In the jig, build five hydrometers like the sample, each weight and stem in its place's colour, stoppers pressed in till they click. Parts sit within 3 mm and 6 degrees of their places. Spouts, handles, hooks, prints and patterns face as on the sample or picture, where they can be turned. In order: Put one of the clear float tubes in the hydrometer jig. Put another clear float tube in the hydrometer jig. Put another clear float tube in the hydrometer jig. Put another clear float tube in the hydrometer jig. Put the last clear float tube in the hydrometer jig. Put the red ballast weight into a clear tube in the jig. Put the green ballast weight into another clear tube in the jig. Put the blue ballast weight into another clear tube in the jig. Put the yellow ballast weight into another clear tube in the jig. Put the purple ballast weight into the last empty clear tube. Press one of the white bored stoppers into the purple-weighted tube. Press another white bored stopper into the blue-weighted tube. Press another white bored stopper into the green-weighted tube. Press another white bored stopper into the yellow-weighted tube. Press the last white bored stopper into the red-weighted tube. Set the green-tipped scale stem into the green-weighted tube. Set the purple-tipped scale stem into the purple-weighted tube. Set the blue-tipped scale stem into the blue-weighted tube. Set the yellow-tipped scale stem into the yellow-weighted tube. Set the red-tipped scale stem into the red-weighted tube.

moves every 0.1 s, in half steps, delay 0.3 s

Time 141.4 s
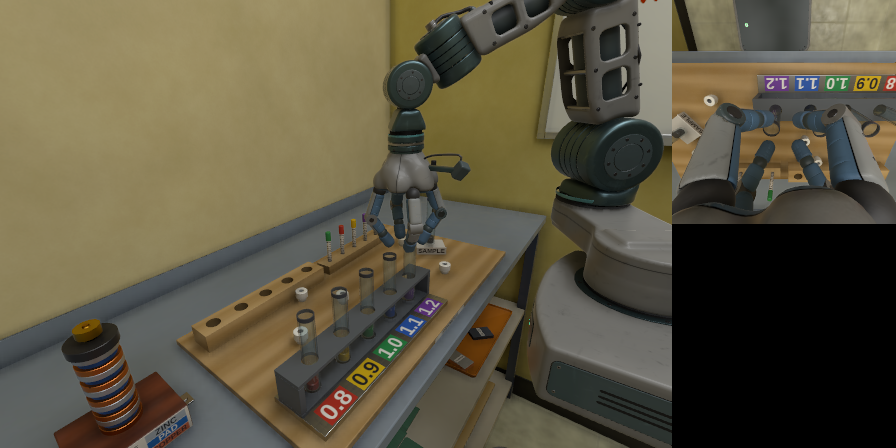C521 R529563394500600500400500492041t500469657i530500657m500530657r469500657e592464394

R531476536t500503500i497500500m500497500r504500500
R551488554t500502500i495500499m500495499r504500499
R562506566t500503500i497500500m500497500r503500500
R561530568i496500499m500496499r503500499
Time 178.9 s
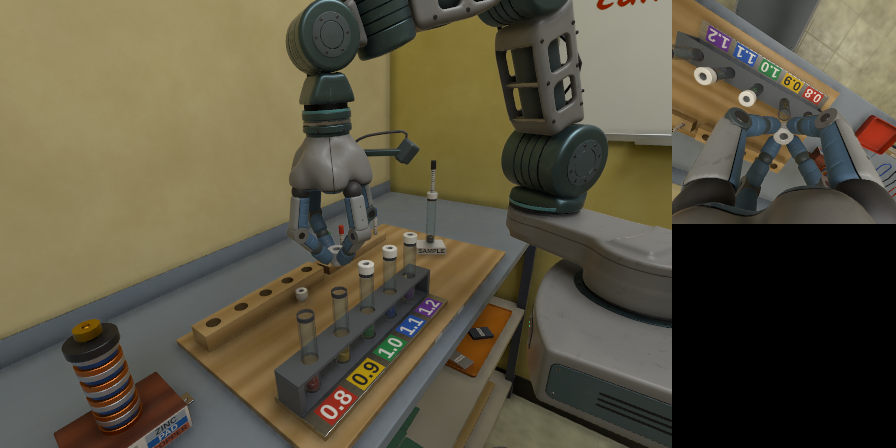C521 R498550357500600500418500443017t500481655i518500655m500517655r482500655e563468381

R500536500
R500524500499500502500
R500520500
R500516500
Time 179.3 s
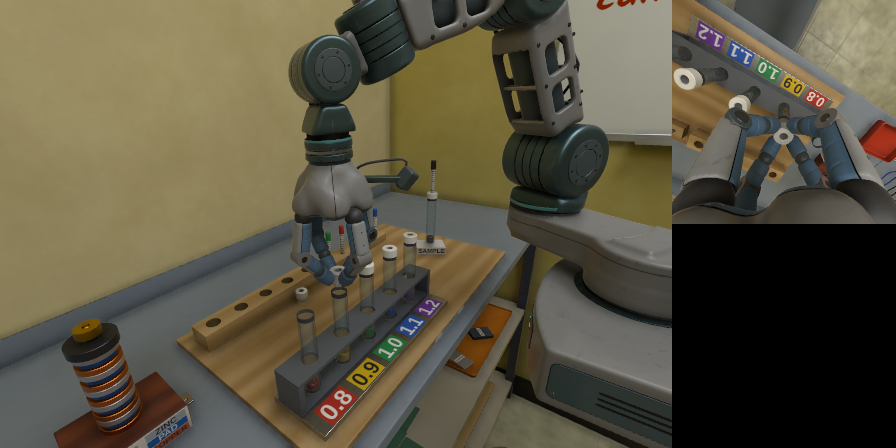C521 R498560357501600500418501443017t500481655i518500655m500517655r482500655e561470380

R500510500
hold
hold
R500512500
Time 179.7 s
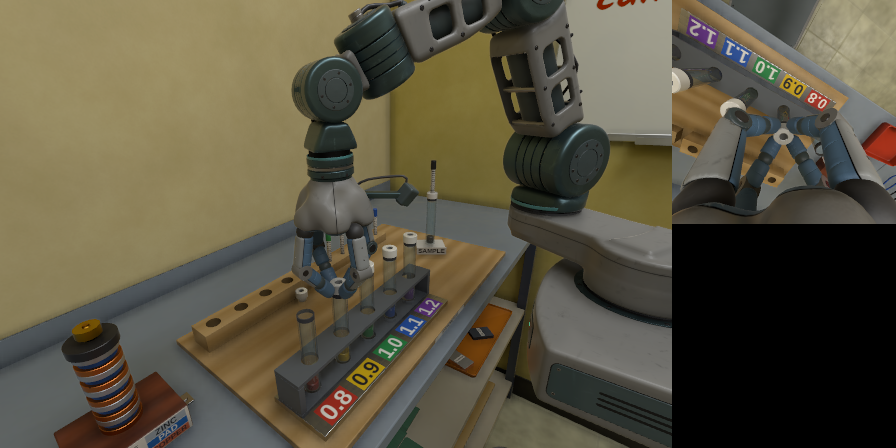C521 R498563357500600500418500443017t500481655i518500655m500517655r482500655e560470380

R500516500
R500520500
R502524501t500522487i465500475r534500475
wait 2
R501526503
R501530503
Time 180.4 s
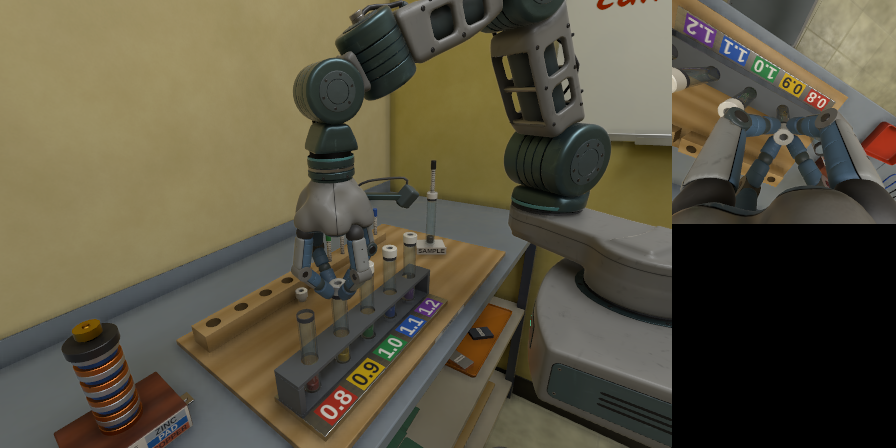C521 R498564357499600499418499443017t500481654i518500655m500517654r482500654e560470380

R502530501
hold
hold
R502518501t500517491i473500483m500473483r527500483
R502508501t500506497i490500495m500490495r510500495
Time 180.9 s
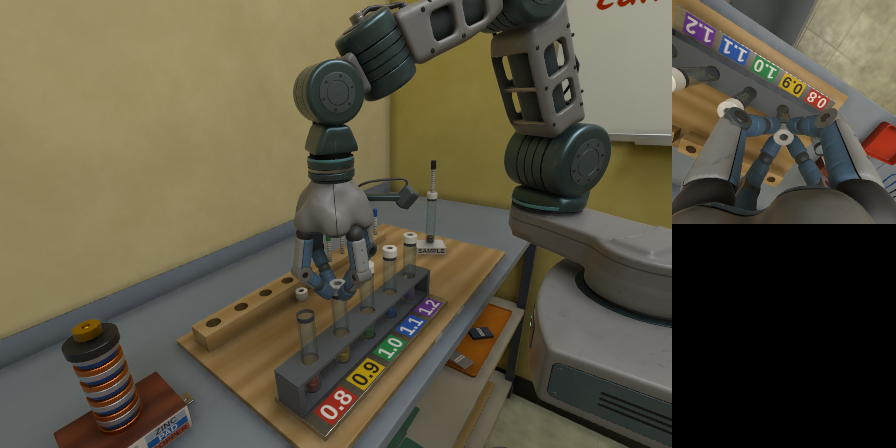C521 R498564357499600499418499443017t500481654i518500655m500517654r482500654e560470380

R502506501t500499500i501500500m500501500r499500500
Rt500497500i503500500m500503500r497500500
Rt500497500i503500500m500503500
hold
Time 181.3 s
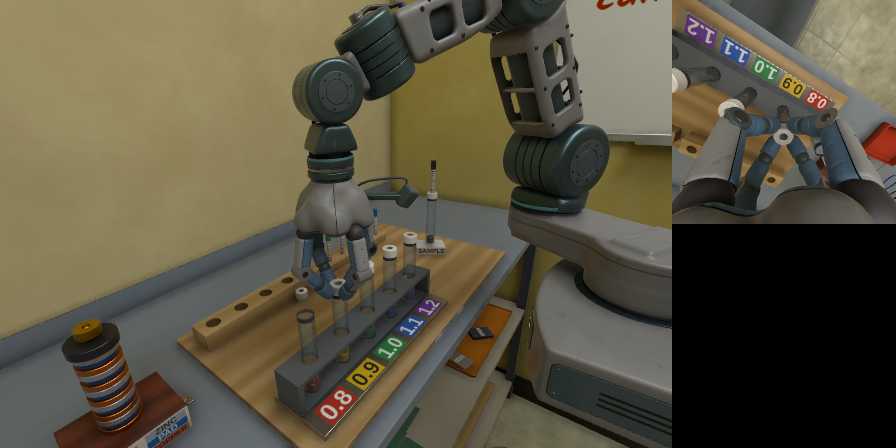C521 R498564357500600500418500443020t500479655i520500655m500519655r480500655e560470380

Rr499500500
Rt500501500
hold
R500494500t500499501i502500501m500503501r498500501
R500486500t500496502i504500502m500505502r496500502
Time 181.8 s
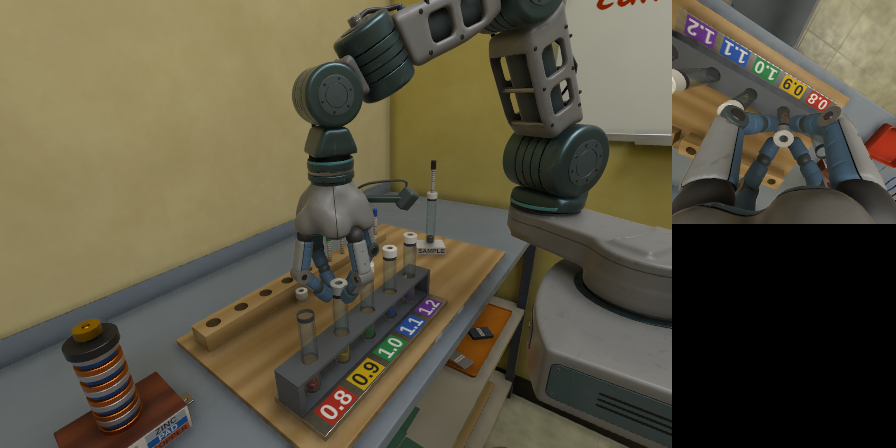C521 R498565357500600500418500443024t500477655i522500655m500521655r478500655e560470380

R499476502t500495502i505500502m500506502r495500502
R499466502t500496502i505500502m500505502r495500502
R500454500t500497501
R501446498m500502501
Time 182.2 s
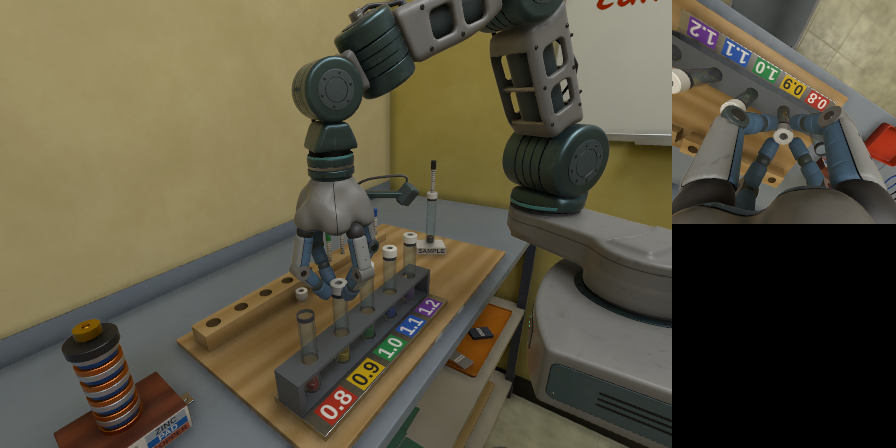C521 R498562357500600500418500443031t500474656i525500656m500525656r475500656e561470381

R500454500m500502500
R500468500i501500500r499500500
R500486500
hold
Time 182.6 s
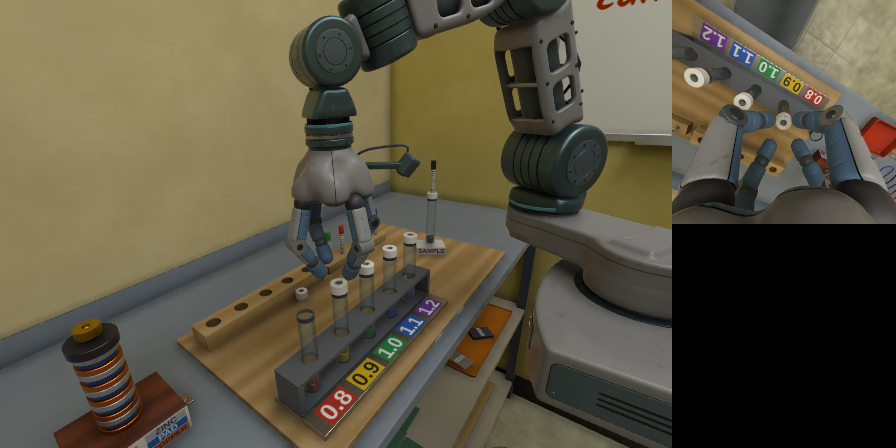C521 R498551357500600500418500443037t500472657i528500658m500528657r472500657e563468382

hold
R500500500t500499500i501500500r499500500
Rt500490503i514500504m500509503r487500504
Rt500470506i544500505m500530506r456500505
Rt500455504i572500495m500551504r428500495
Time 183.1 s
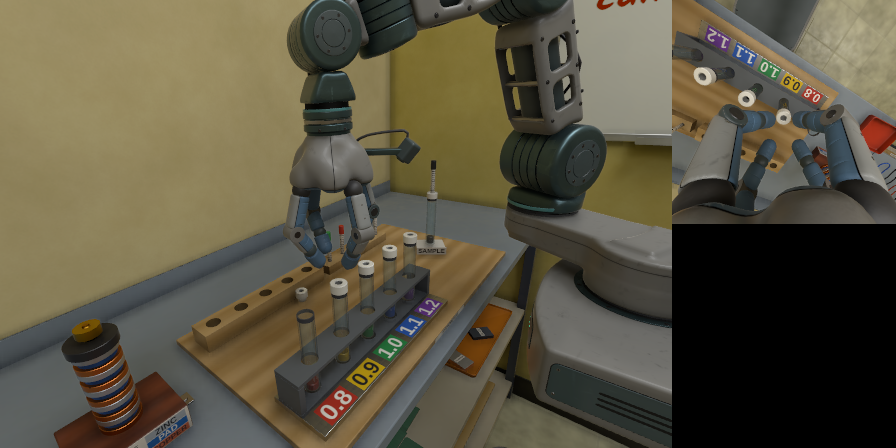C521 R498550357500600500418500443039t500471657i529500658m500529657r471500657e564468382

Rt500448497i578500480m500553498r422500480
Rt500463494i556500476m500539494r444500476
hold
Ri513500490r487500490
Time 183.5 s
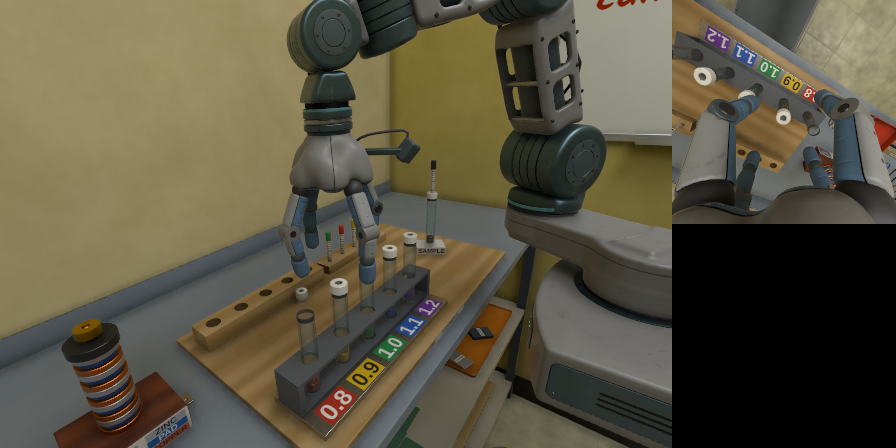C521 R498550357500600500418500443143t500418661i604500653m500580662r396500653e564468382

hold
R499500502t500506500m500495500
R496502509t500512500m500488500
R490504518500498500500t500512500
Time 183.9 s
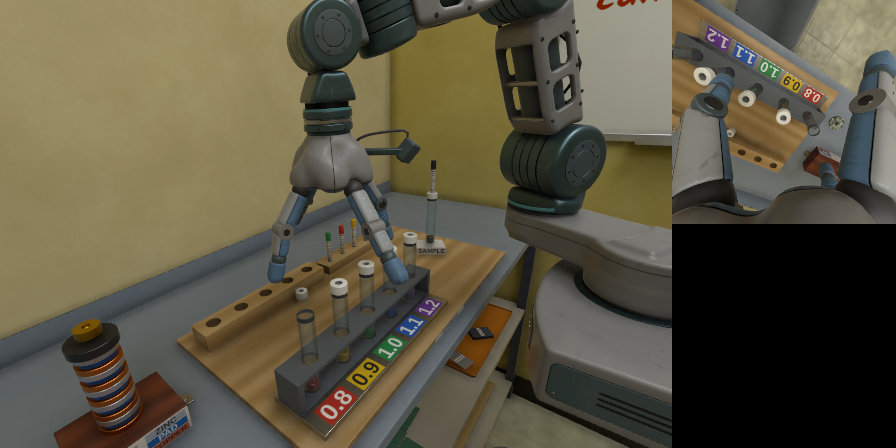C521 R498550357500600500418500443160t500407657i623500639m500593658r377500639e564468382

R490504522t500511499m500490499
R489504524500496500500t500511500m500490500
R487506530t500512500m500489500
R484510538500496500500t500513500m500489500
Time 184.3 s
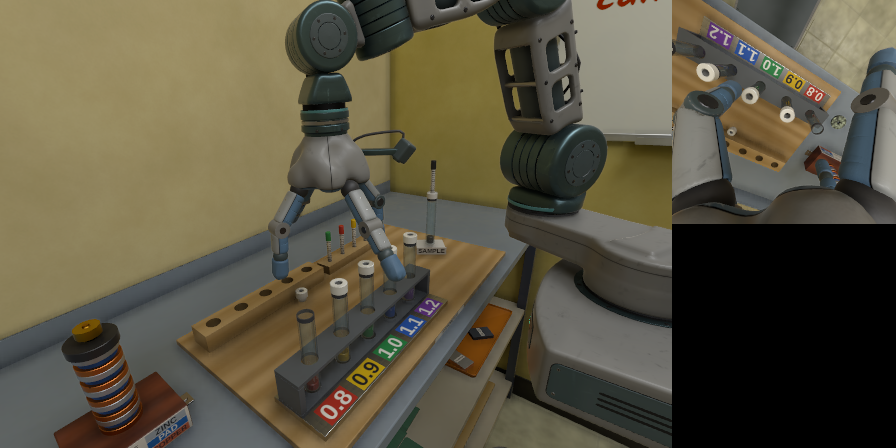C521 R496550360500600500418500442141t500420658i624500638m500581658r376500638e563468382

R481510543500494500500t500512500m500489500
R479510546502494501500t500512500m500489500
R479510546502494501500t500512500m500489500e489512512
R480510547500496500500t500512500m500489500e487516515
